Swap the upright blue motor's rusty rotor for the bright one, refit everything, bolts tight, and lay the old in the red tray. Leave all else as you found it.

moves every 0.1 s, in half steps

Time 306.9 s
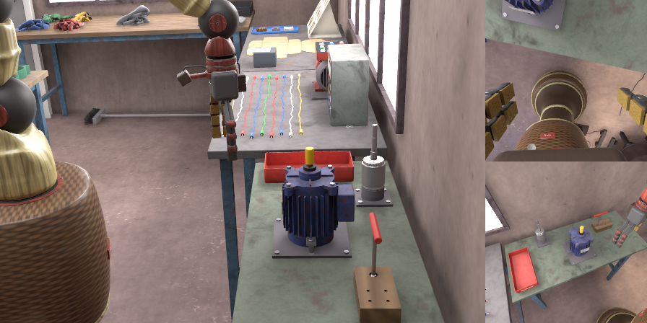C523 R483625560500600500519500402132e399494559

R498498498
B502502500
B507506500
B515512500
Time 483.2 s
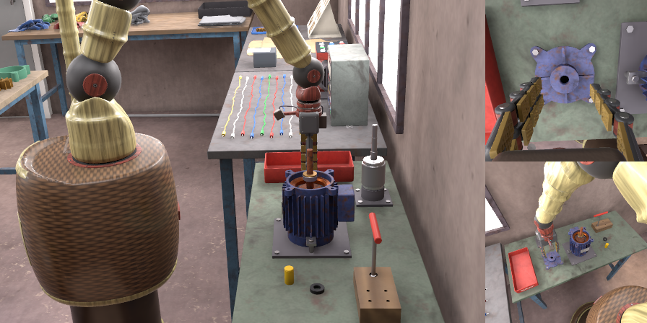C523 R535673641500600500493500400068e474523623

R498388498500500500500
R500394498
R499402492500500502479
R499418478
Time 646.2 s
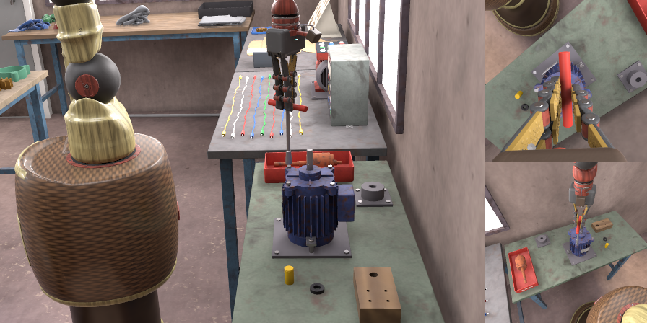C523 R519614604500600500563500578013e428492603

R498506500500498500500
R498512500
R498514498
R498510498
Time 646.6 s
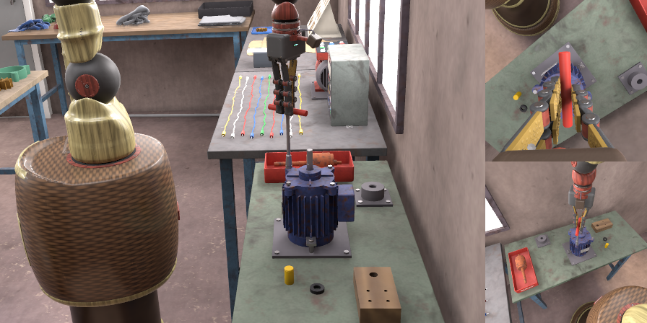C523 R519617604500600500562500578013e430492603

R498502498
hold
hold
R498498498500546500500
R498498498500592500500
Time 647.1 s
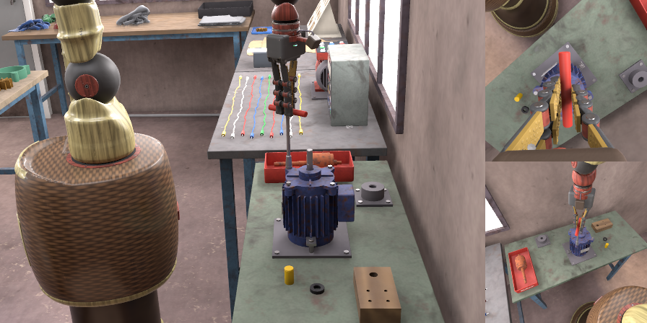C523 R519617604500600500565500576013e430493603

R498498498500610500500
R498498498500612500500
R498498498500612500500
R498498498500612500500
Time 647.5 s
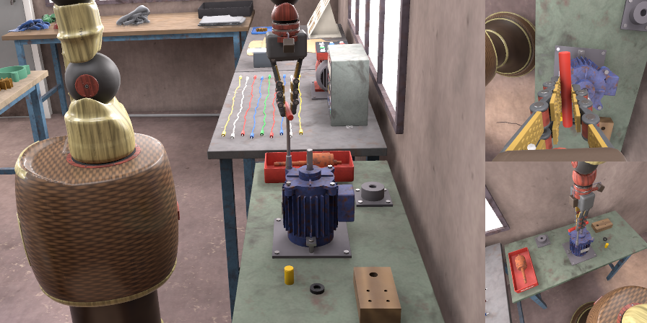C523 R519617604500600500600500496013e430493603

R498498498500612500500
R498498498500612500500
R498498498500612500500
R498498498500614500500
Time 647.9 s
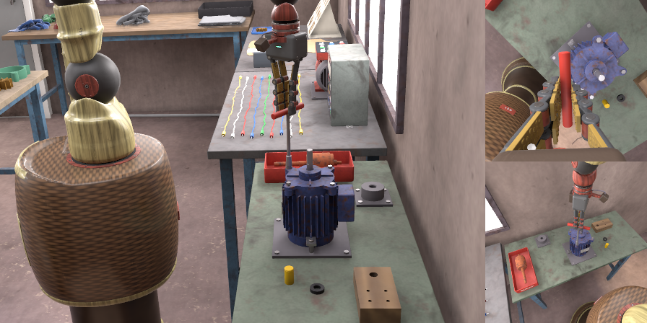C523 R519617604500600500566500425013e430493603

R498498498500614500500
R498498498500612500500
R498498498500612500500
R498498498500612500500
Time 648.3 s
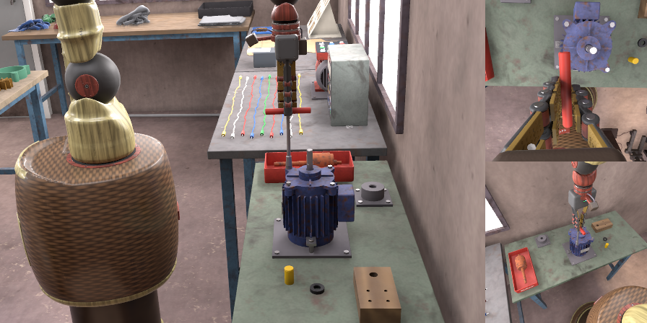C523 R519617604500600500489500401013e430493603

R498498498500612500500
R498498500500612500500
R498498500500612500500
R498498498500612500500
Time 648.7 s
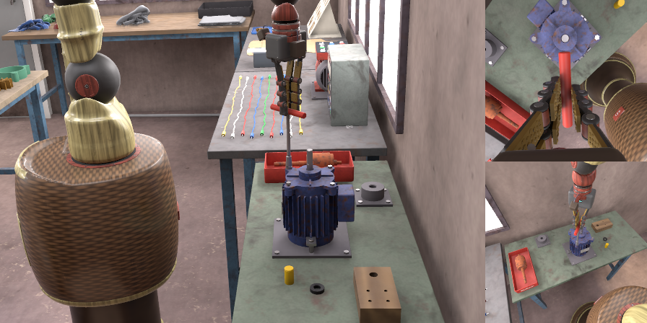C523 R519617604500600499420500440013e430493603

R498500498502612500500
R498500498502614500500
R498498500500614500500
R498498500500612500500
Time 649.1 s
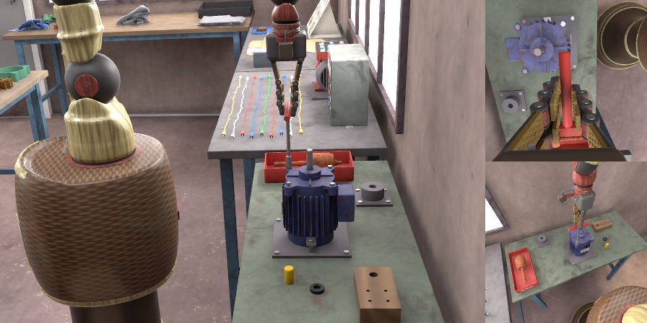C523 R519617604500600500402500518013e430493603

R498498500500612498500
R498498498500612498500
R498498498500612498500
R498496498500604500500
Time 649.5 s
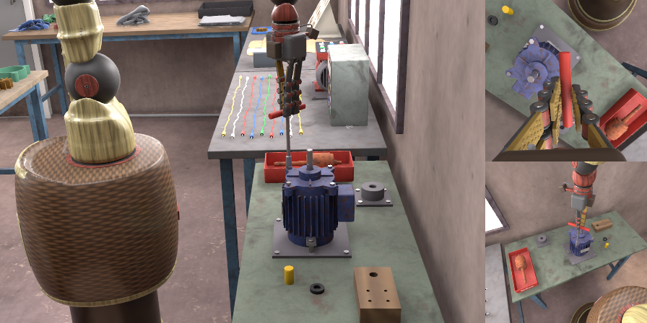C523 R519617604500600500446500584013e430493603

R498486498500566500500
R498474498500518500500
R498476498500460498500
R498486500500414498500
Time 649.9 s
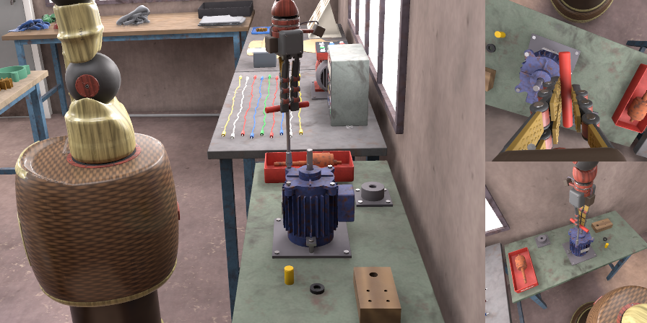C523 R519614604500600500461500592013e428492603

R498496500500392500500
R500496498500388500500
R500496498502388500500
R498496498502388500500
